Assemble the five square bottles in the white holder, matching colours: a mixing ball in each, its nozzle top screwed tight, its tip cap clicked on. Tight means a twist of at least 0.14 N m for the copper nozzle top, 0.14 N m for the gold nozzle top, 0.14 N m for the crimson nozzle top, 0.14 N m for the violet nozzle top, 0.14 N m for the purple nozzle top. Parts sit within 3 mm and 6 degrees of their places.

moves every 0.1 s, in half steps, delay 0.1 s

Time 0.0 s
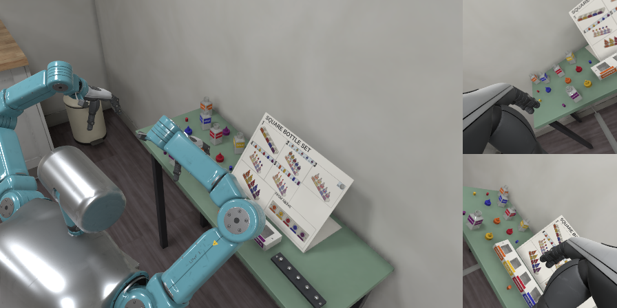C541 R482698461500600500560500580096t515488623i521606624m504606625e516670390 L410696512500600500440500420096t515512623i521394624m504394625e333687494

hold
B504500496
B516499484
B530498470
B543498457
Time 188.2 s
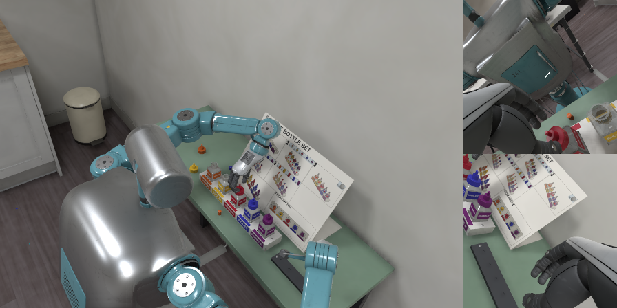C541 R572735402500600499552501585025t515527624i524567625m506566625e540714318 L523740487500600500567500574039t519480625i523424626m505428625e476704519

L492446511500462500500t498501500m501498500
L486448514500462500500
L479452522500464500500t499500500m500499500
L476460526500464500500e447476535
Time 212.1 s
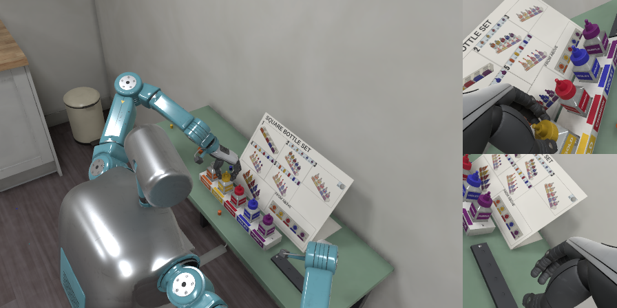C541 R572736402500600499552501585025t515527624i524567625m506566625e540713317 L512748503499600500400499497024t515473624i525435626m507434625e427684539

L502500500500582500500e500566524
Re500500502 L502500500500586500500e518588525
L500502502500592500500e534586519
L500502500500598500500t504468488i496518494m499516494
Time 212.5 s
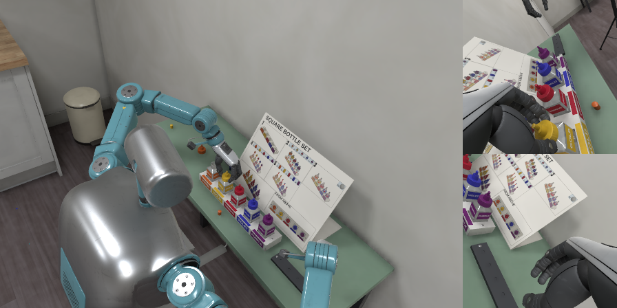C541 R572735402500600499552501585025t515527624i524567625m506566625e540713318 L512748503500600500417500556024t515473624i525435626m507434625e426698544

L500502498500604500500
L502502498500606500500
L502502498500606500500e591514475
L500500498500586502500
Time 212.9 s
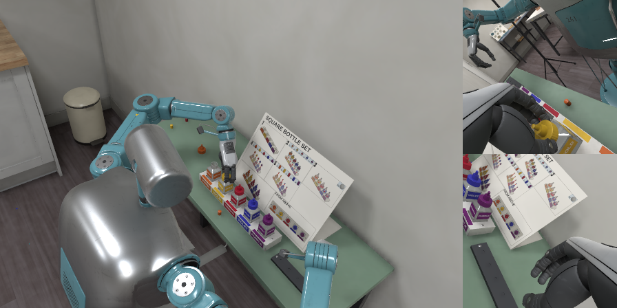C541 R572735402500600499552501585025t515527624i524567625m506566625e540713318 L512748504501600500477501597024t516474624i525434626m507434625e439708544

L500500498502562502500t504469488i497518494m499515494
L500500498502548502500
L500500498502544502500e539490479
L500500498502544502500t500470489m500513494
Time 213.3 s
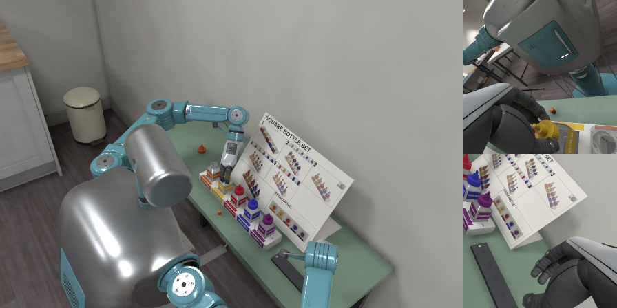C541 R572735402500600499552501585025t515527624i524567625m506566625e540713318 L512748503501600499522501598024t519474624i525434626m506435625e452710539

L500500498502544500500
L500500498500544500500e531498481
L500500500500542500500
L500500500502534502500t496470489i497518494m499512495
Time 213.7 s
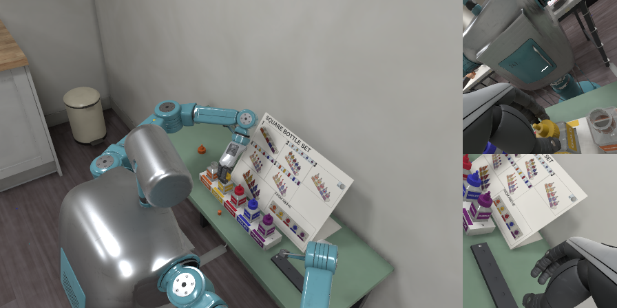C541 R572736402500600499552501585025t515527624i524567625m506566625e540714318 L512748503501600499552500586024t521474624i525434626m507435625e459708535

L498500500502524500500
L498500500500518500500
L500500500500514500500t494469488
L500500500500514500500e509492492
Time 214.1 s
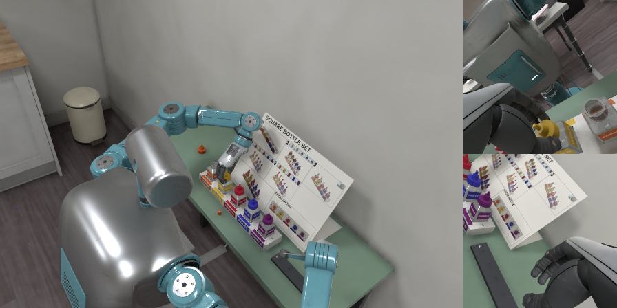C541 R572735402500600499552501585025t515527624i524567625m506566625e540714318 L512748503500600500565500576024t522474624i524434626m506436625e463708533

L500500500500500500500
hold
Lt493469488
hold
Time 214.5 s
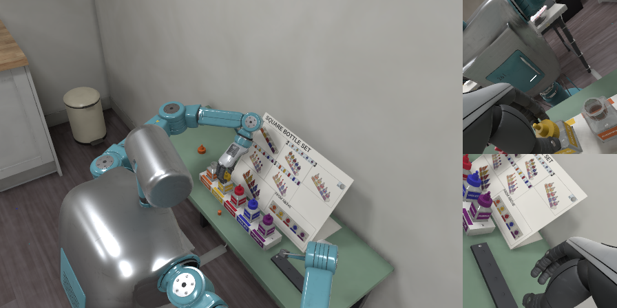C541 R572736402500600499552501585025t515527624i524567625m506566625e540714318 L512748503500600500565500576024t520474624i524433626m506436625e463707532

Lt492469488
Lt494473491i498516495m500510496
R490502512500494500500 Lt497489497i499507498m500504498
R476508526500484500500 L500498500t501500500i500499500m500499500
R462514543500474500500 Lt501501500i500499500
R450518555500468500500 L500498500t500501500i500499500m500499500
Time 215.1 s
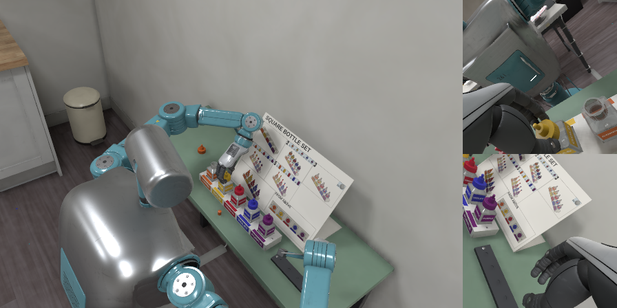C541 R570736405500600499548501588025t515527624i524567625m506566625e541713319 L512748503500600500565500576027t520475625i524432626m506435625e463707532

R443518562500464500500 L500488500t500502500i500498500m500498500
R442520564500462500500 L500476500500500500500t499504500i500495500m500496500
R440520567502460502500 L498460502500490500500t497508500i500491500m500490500
R440520567502460502500 L495448509500478500500t496507500i500492499m500490500
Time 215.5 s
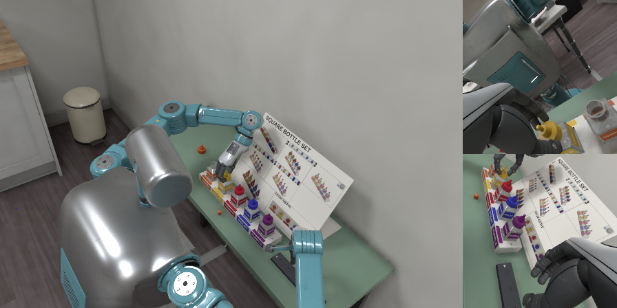C541 R557741419500600499520501598025t515527624i524567625m506566625e549711328 L512745503500600500565500576035t520479625i524428626m506431625e463705532

R442520566500462500500e537482555 L490450526500468500500t496504500i500496499
R442520564500462500500 L483462543500462500500
R442520564502462500500 L477478555500462500500t498500500
R442520564502462502500 L475494559500462500500
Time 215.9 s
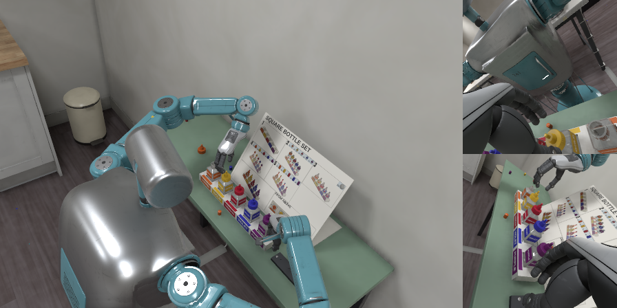C541 R546744432500600499495501600025t515527624i524567625m506566625e555708337 L510736508501600500548500588047t516485625i524422625m506422625e458703535

R442520566500460502500 L476506561500462500500
R442520566500460500500 L476512563498460500500
R442520566502462500500e523498589 L474518563500460500500e445510523
R442520564502462502500e517500590 L474520561500462500500e446508519
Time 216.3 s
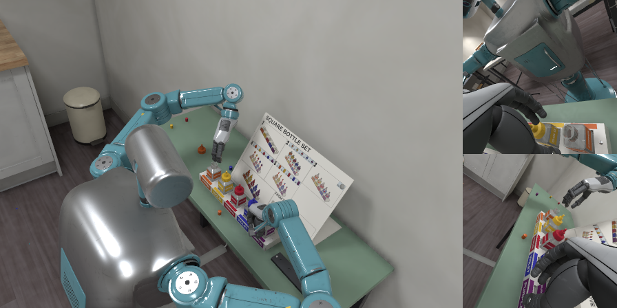C541 R534749446500600499466501594025t515527624i524567625m506566625e562708355 L505736521500600500521500598047t515485625i524422625m506422625e446704541

R448518555500466500500 L476522561500462500500e448508517
R457514548500474500500 L476524561500462500500
R466512540502484500500 L475526559500462500500
R472512537 L475528559500462500500
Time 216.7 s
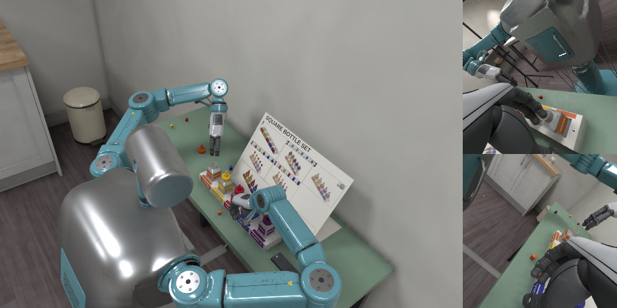C541 R521753459500600499443501582025t515527624i524567625m506566625e564708376 L499741536500600500489500599047t515485625i524422625m506422625e432708546

R467518546 L475528559500462500500
R458524562 L475528559500460500500
R454524564e486498577 L477530558502460500500
R457522560 L477532558502462500500
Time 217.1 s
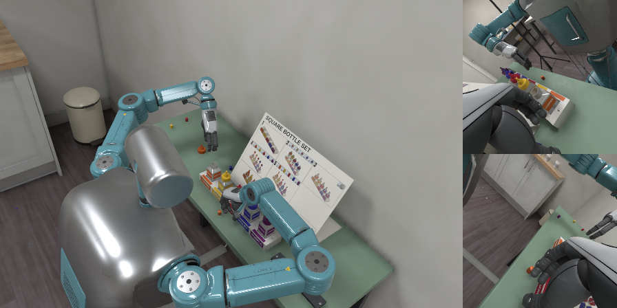C541 R515756468500600500442500581025t515527624i524567625m506566625e563709386 L494747547500600499464501593047t515485625i524422625m506422625e424710547

R467516546 L477532557500462500500e462508500
R477512532 L477534555500462500500e464506500
R487506518 L480530548500466500500
L484526537500474500500
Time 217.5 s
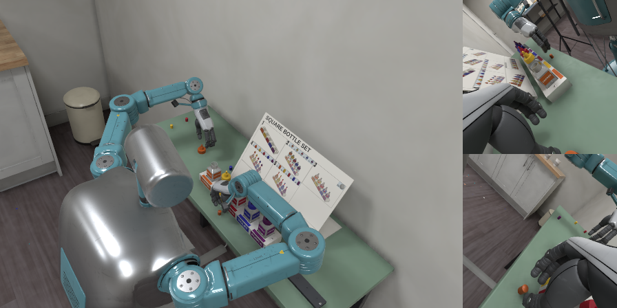C541 R507760479500600500442500581025t515527624i524567625m506566625e560709399 L489754559500600500439500579047t515485625i524422625m506422625e416713547

L491516522500484500500
hold
hold
hold
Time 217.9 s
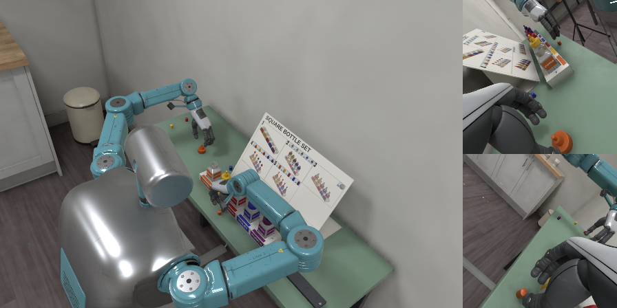C541 R507761480500600500442500581025t515527624i524567625m506566625e560709400 L487757564500600499429501570047t515485625i524422625m506422625e413714547

L500516500502500500500
L500534502
L500546500
L500546500
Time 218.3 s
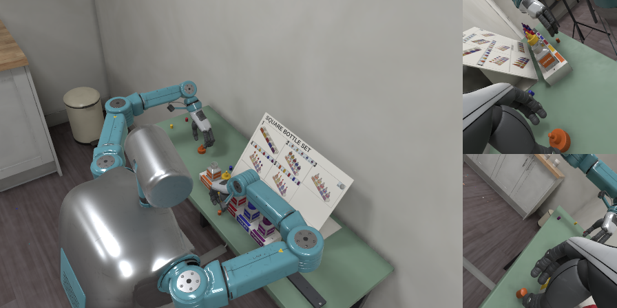C541 R507761480500600500442500581025t515527624i524567625m506566625e560709400 L487761565500600500429500570047t515485625i524422625m506422625e412715547

L500538500
L500526500
L500514500
hold
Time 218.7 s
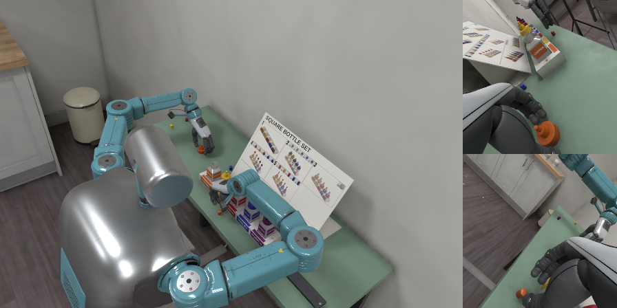C541 R507761480500600500442500581025t515527624i524567625m506566625e560709400 L487769565500600500429500570047t515485625i524422625m506422625e412718547

hold
hold
Lt500494500i500505500m500506500
Lt500488500i500511500m500511500
L500502500t500488500i500512500m500512500
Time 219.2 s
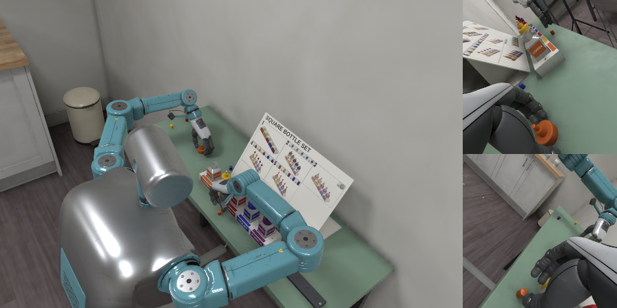C541 R507761480500600500442500581025t515527624i524567625m506566625e560709400 L487770565500600500429500570041t515482625i524425625m506425625e412718547

Lt500497499i500501500m500501500
Lt501489497i499504499m500505498
Lt502478493i498509497m500510496
Lt502473491i498514496m500514495
